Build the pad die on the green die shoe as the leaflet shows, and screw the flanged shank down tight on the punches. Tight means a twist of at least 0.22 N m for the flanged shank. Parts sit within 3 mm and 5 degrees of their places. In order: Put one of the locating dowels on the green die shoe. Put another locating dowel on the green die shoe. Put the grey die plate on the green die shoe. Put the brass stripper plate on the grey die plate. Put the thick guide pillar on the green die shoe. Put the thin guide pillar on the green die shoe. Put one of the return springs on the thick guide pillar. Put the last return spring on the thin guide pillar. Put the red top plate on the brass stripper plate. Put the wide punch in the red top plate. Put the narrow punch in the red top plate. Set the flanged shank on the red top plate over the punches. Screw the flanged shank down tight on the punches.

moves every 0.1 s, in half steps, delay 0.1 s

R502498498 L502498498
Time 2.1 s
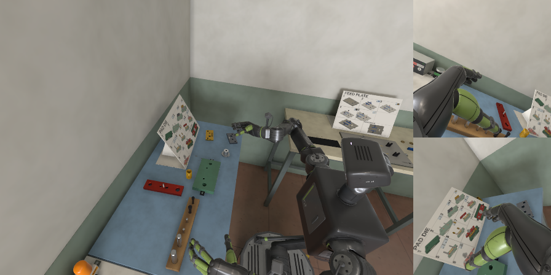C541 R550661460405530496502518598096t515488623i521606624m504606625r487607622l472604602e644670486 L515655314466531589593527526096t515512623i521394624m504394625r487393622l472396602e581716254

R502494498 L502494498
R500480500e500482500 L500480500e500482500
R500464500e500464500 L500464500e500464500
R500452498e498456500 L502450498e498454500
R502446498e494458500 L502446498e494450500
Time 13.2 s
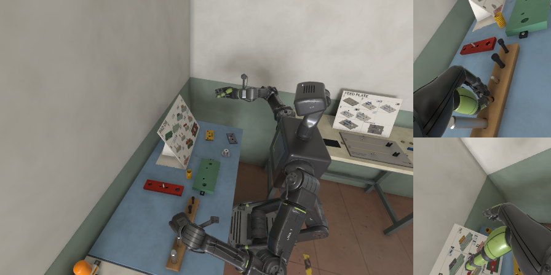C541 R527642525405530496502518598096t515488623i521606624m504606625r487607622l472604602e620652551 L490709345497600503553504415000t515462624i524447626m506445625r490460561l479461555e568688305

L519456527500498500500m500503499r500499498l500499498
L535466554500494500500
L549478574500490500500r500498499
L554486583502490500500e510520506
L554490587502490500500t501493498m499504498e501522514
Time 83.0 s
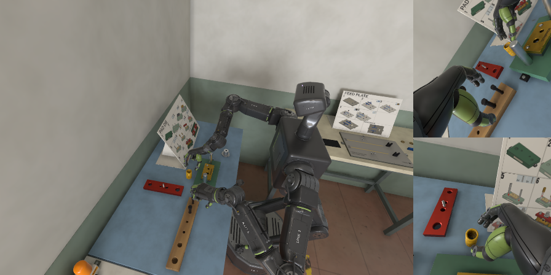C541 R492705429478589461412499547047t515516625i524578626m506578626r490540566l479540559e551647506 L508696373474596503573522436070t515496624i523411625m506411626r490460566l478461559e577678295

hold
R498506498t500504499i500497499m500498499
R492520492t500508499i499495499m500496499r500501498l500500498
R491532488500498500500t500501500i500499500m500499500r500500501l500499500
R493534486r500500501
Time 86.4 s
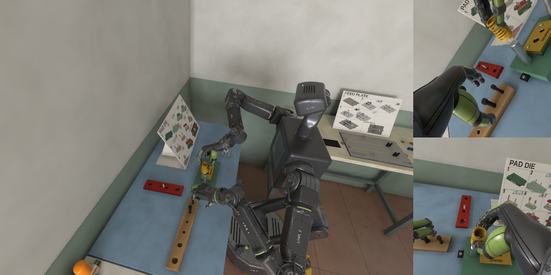C541 R511679410478589461412499547026t515526624i524566626m506567625r490541557l479541551e549630494 L508697373474596503573522436070t515496624i523411625m506411626r490460566l478461559e577678295

Rr500501499l500501499
R504500502
R504498502
hold
R502500500502498498500
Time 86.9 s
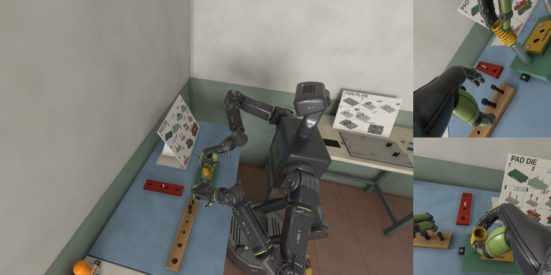C541 R512682409478589461412499547026t515526624i524566626m506567625r490542556l478542550e548632492 L508697373474596503573522436070t515496624i523411625m506411626r490460566l478461559e577678295

R500504500504498496500
R500510502504500496500
R502516502
R502512502502500500500
R504504502
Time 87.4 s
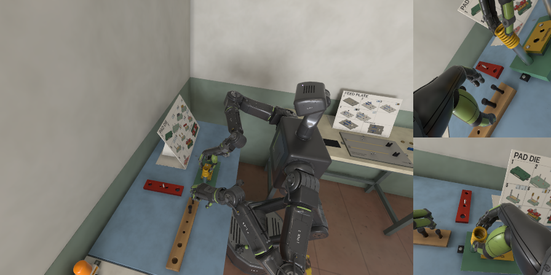C541 R512686409481591463412500547026t515526624i524566626m506567625r490542556l478542550e547634491 L507697373474596503573522436070t515496624i523411625m506411626r490460566l478461559e577678295

hold
hold
hold
R502516502
R502536502e496516498
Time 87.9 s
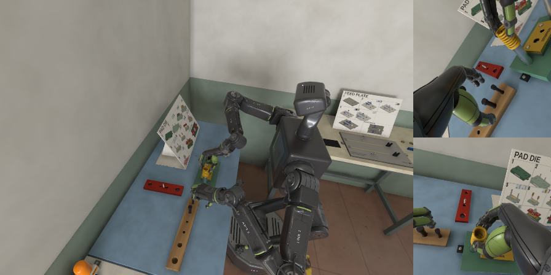C541 R512686409480591464412500547026t515526624i524566626m506567625r490542556l478542550e547634491 L508696373474596503573522436070t515496624i523411625m506411626r490460566l478461559e577678295

R502546502e494524492
R502548500e494526496
R502550500e494530494
R504550502e494534492
R504544502e496528496 Le500502502
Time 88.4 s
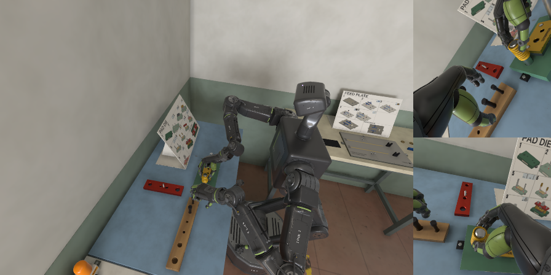C541 R512702409481591464412500547026t515526624i524566626m506567625r490542556l478542550e546642490 L508696373474596503573522436070t515496624i523411625m506411626r490460566l478461559e577677295

R502538502e498520498
R502522502
hold
hold
R502500502 L502498502
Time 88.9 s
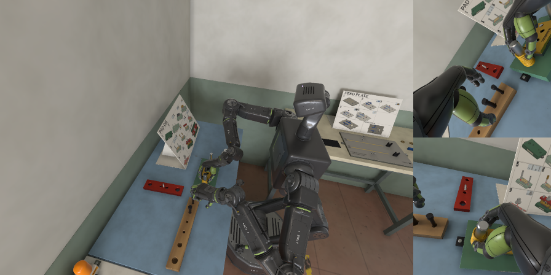C541 R512707409480591464412500547026t515526624i524566626m506567625r490542556l478542550e545645489 L508696373474596503573522436070t515496624i523411625m506411626r490460566l478461559e576679295

Rt501511497i499494498m500495498r500501500
R502498502t500504499i500498499m500498499
R502496502t500499500i500501500m500501500r500499500
Rt500497500i500503500m500503500r500499500
R502492502t500495500i500505500m500505500
R502472502t500490500i500513500m500511500r500500503l501498502
R502446502t500493500i499510500m500509500r500499503l501498505
R502420502t500496500i499506500m500505500r500499507e506456506
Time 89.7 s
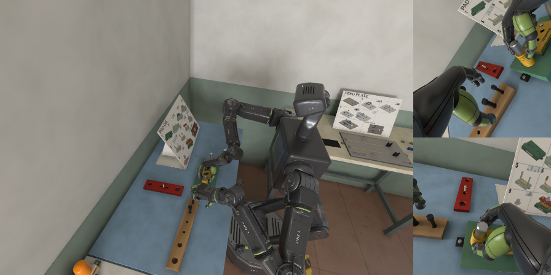C541 R512703409480591464412500547043t515518624i524575626m506575625r490541558l479541551e546642490 L507696373474596503573522436070t515496624i523411625m506411626r490460566l478461559e576679295

R502408510l500499506e511444517
R500428544500504500500i500499500e518456541
R500458580498508500500r500500502l500500504e527478569
R497478600498510500500r500500502l500500502e534492586
R497492606500510500500r500500502e540500588
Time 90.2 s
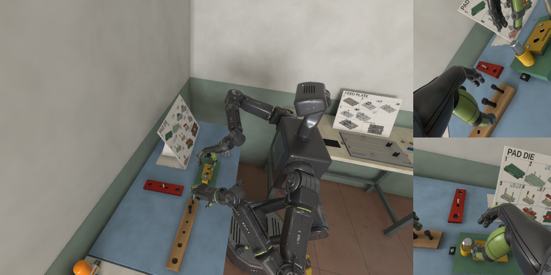C541 R511686421479591464414500550047t515515624i524578626m506578625r490540564l479539559e552633504 L508696373474596503573522436070t515496624i523411625m506411626r490460566l478461559e577678295

R497498606500510500500e546504586
R497496606500510502500e552506583
R497496606500510502500e558508581
R497496606500510500500e563506573
R495498606498510500500e569510571
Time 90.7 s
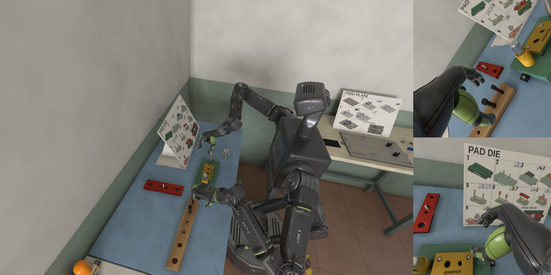C541 R510685447475590465418499558047t515515624i524578626m506578625r490540566l478539560e564634523 L508696373474596503573522436070t515496624i523411625m506411626r490460566l478461559e577678295

R493500606498510500500e571514565
R489500606500510500500e569514557
R487498605500512500500e566514547
R485500603500512500500e560516539
R483502603500510502500e559514533
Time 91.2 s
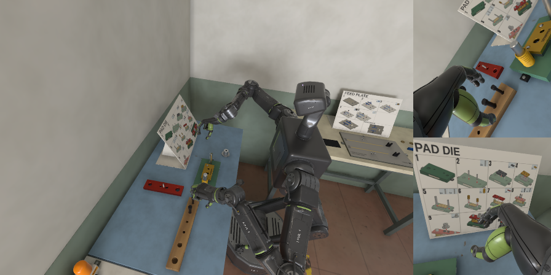C541 R506685479472590467425500566047t515515624i524578626m506578625r490540566l478539560e586639542 L508696373474596503573522436070t515496624i523411625m506411626r490460566l478461559e577678295

R479502603500510502500e555512529
R479502603500510502500e545512520
R477502601500510500500e535512516
R475504601500510500500e527510511
R471504601500510502500e520504507
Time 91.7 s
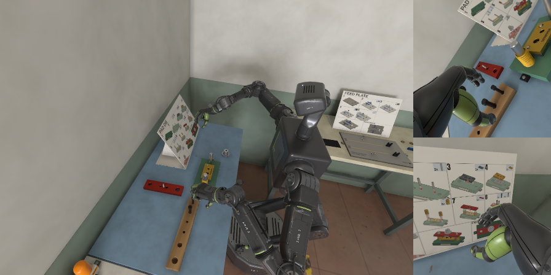C541 R500686508468590470431500573047t515515624i524578626m506578625r490540566l478539560e598642547 L508696373474596503573522436070t515496624i523411625m506411626r490460566l478461559e577678295

R471506601500510502500
R471504599500510502500
R471504599500510502500
R469506599500510502500
R469506599502510502500
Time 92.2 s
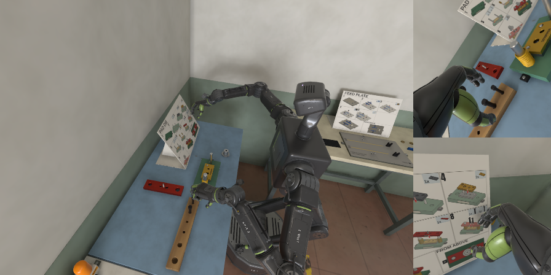C541 R491688536465589472438500578047t515516624i524578626m506578625r490540566l478539560e598644547 L508696373474596503573522436070t515496624i523411625m506411626r490460566l478461559e577678295

R471512597502512500500
R472520589500512500500i500501500e471502489
R479540571500510502500
R484554551
R493560526502504502500
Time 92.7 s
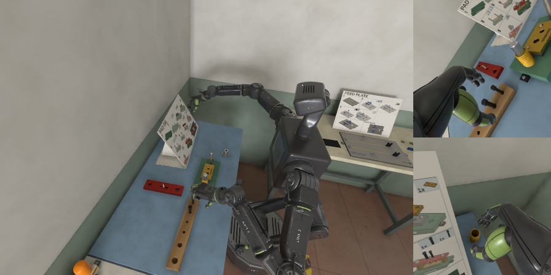C541 R484696559462589475445500584047t515516624i524578626m506578625r490540566l478539560e592647545 L507696373474596503573522436070t515496624i523411625m506411626r490460566l478461559e577678295

R498550510
R502528500500502500500
R502508498
hold
hold
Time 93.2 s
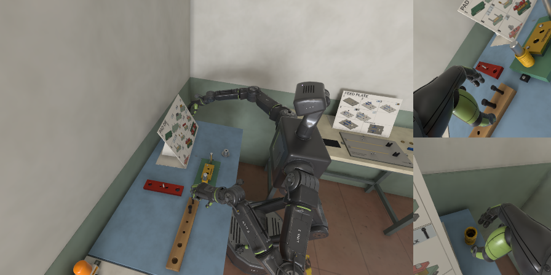C541 R483706562462589476447500584047t515516624i524578626m506578625r490540566l478539560e590650544 L508696373474596503573522436070t515496624i523411625m506411626r490460566l478461559e577678295

hold
hold
R500496496
R500494496
hold
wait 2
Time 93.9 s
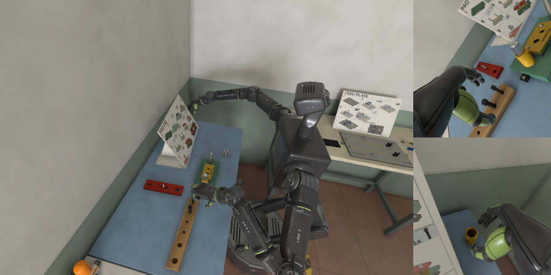C541 R482705561462589476447500585047t515516624i524578626m506578625r490540566l478539560e590650544 L508696373474596503573522436070t515496624i523411625m506411626r490460566l478461559e577678295

R490514500t500503500i500498500m500499500
R478528499t500508499i500496499m500497499r500500499l501500498
R476536495t500503500i500498500m500499500r499500500l501500500
R482534491t500499500r500500501
R492520492r500500501l500500501
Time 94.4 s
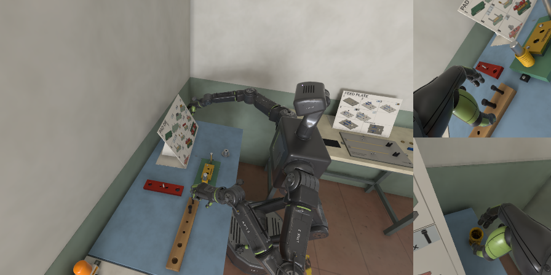C541 R478713561462589475446501584041t515520624i524575625m506576625r490540566l479539559e584653541 L507696373474596503573522436070t515496624i523411625m506411626r490460566l478461559e577678295

Ri500501500
hold
hold
Rt500505500i500495500m500495500
hold
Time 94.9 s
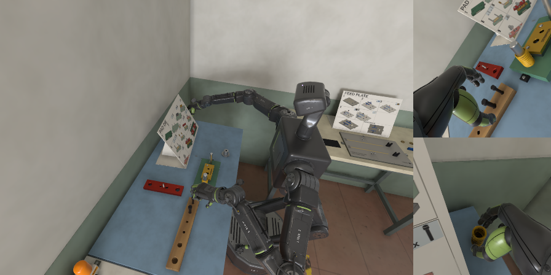C541 R477713560462589476447500585044t515517624i524576625m506576625r490540566l479539560e584654541 L508696373474596503573522436070t515496624i523411625m506411626r490460566l478461559e577678295

Ri500495500
Rt500504500i500495500m500495500
Rt500503500i500495500
Rt500503500i500495500m500495500
Rt500504500i500495500m500495500
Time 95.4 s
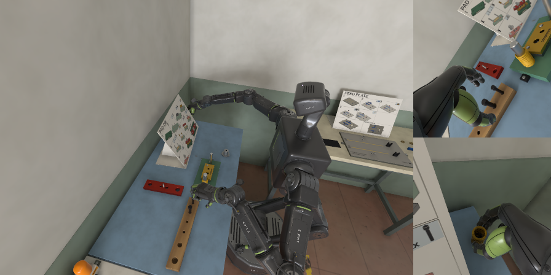C541 R477714560462589476447500585029t515524624i524567626m506567625r490540566l479539560e584654541 L508696373474596503573522436070t515496624i523411625m506411626r490460566l478461559e577678295

Rt500499500i500500499m500495500
Rt500505499i500497499m500499499
Rt501511497i499495498m500497498r500500497l500500498
R502494498i499495499l501500497
R506472498t501510498r500500497
R512446497i499495499m500496499r500500497l501501497e516472511
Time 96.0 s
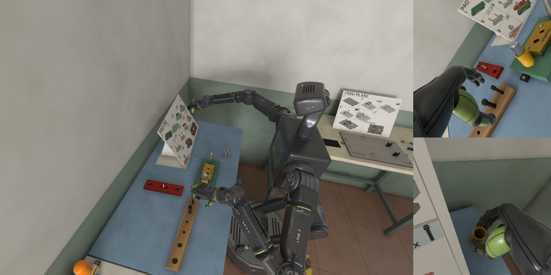C541 R478712560462589476447500585027t515525624i524567625m506567625r490540563l479539557e584653541 L507696373474596503573522436070t515496624i523411625m506411626r490460566l478461559e577678295

R530426493500498502500t501510498i499494499r500500497
R549416488500496500500t501511498i499493499m500495499r500500497l500500498
R561414485500494500500t501513497m500495498r500500497l500500498
R561414479500494500500i499492498m499494498l500500498
R560422463500494500500r500501497l500501498
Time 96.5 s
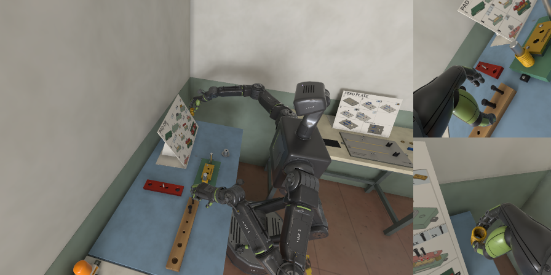C541 R490690557462589475444499583026t515525624i524567626m506566625r490540559l479540554e600645548 L508696373474596503573522436070t515496624i523411625m506411626r490460566l478461559e577678295

R555432443500494500500t502513497l500501498
R550448424500494500500m500495498
R542462410498492498500r499501499l500501499e530490505
R535474402498492498500e512486501
R531482397500492498500
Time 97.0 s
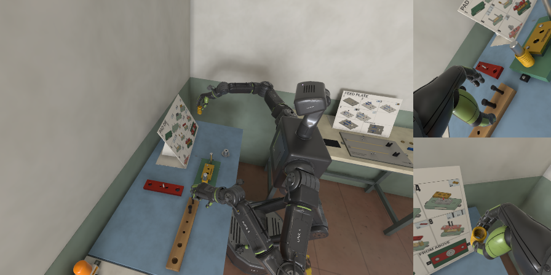C541 R502678536463589473439500580026t515525624i524566626m506566625r490542557l478541551e610642550 L508696373474596503573522436070t515496624i523411625m506411626r490460566l478461559e577678295

R527490395500492500500r500501499
R523494395500494500500
R523498395500494500500
R521498397498494500500
R521498397498494498500e459480488
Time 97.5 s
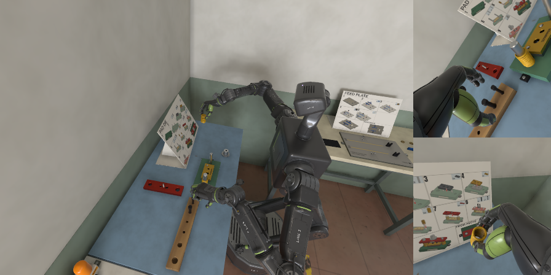C541 R509677508465589471435499576026t515525624i524566626m506566625r490542556l478542551e604640549 L508696373474596503573522436070t515496624i523411625m506411626r490460566l478461559e577679295

R523498397500494498500
R523496397500494500500
R523498397500494500500
R523498397500494500500e432476465
R521498397500494500500e426470454
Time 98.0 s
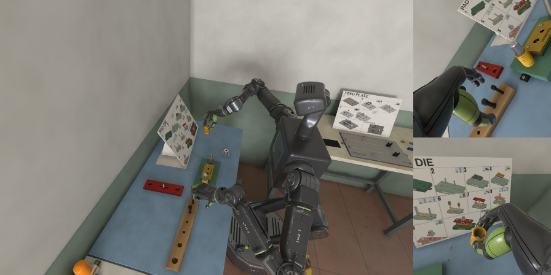C541 R514677482466589469432499573026t515525624i524566626m506566625r490542556l478542551e592636544 L508696373474596503573522436070t515496624i523411625m506411626r490460566l478461559e577678295

R521498397500494500500e424474450
R523496399500494500500e423478438
R523498401498494498500e427478432
R520500407498494500500e433482431
R515516435500496500500e449496445
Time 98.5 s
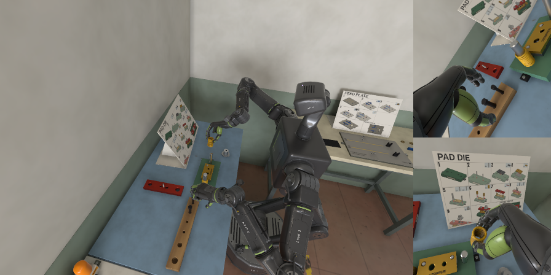C541 R520677452468589467428499569026t515525624i524566626m506566625r490542556l478542551e567628525 L508696373474596503573522436070t515496624i523411625m506411626r490460566l478461559e577678295

R510530466
R507522488
hold
hold
hold
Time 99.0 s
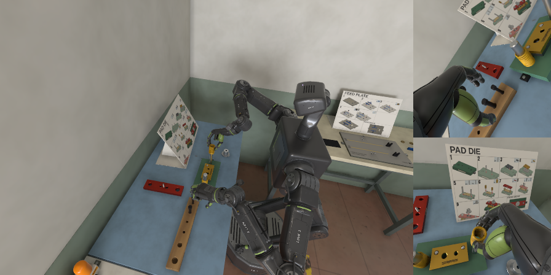C541 R521682447469589467427499568026t515525624i524566626m506566625r490542556l478542551e563630520 L508696373474596503573522436070t515496624i523411625m506411626r490460566l478461559e577678295

hold
hold
R502498504
R502500506
hold
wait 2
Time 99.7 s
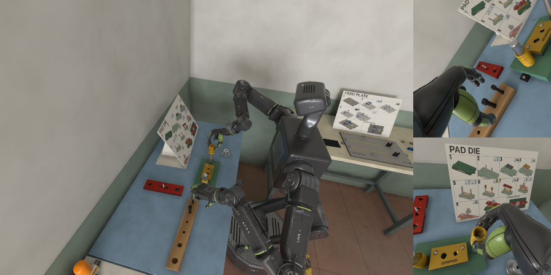C541 R521682447469589467427500568026t515525624i524566626m506566625r490542556l478542551e563630521 L508696373474596503573522436070t515496624i523411625m506411626r490460566l478461559e577678295

R502502500504500498500
R502510502508500496500
R502514502
R504516502
R504510502
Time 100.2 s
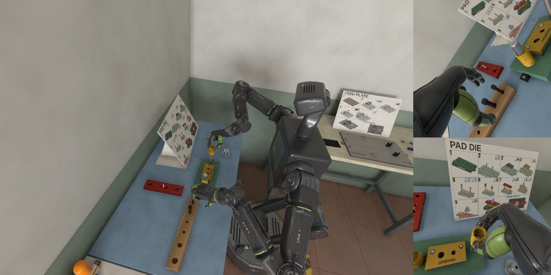C541 R521686447470591470427498568026t515525624i524566626m506566625r490542556l478542551e562631519 L507696373474596503573522436070t515496624i523411625m506411626r490460566l478461559e577678295

hold
hold
R502516500
R502536502
R502548502e492524498
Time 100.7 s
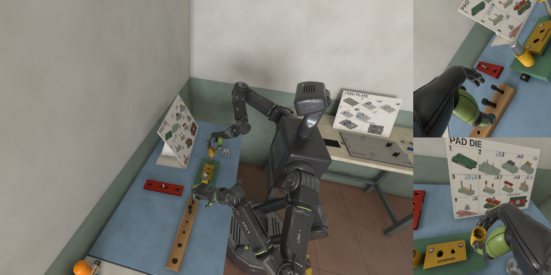C541 R521690447470591471427498568026t515525624i524566626m506566625r490542556l478542551e560634519 L508696373474596503573522436070t515496624i523411625m506411626r490460566l478461559e577678295

R502550502
R502550502
R502548502500500500500
R504544502
R504538502
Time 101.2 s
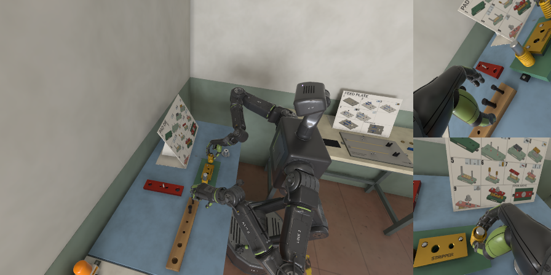C541 R521704448470591470427498568026t515525624i524566626m506566625r490542556l478542551e558643518 L507696373474596503573522436070t515496624i523411625m506411626r490460566l478461559e577678295

R502522500e496512498
R502506500e498500500
Rt501514497i499492498m501496499r500501500e500498502
hold
hold
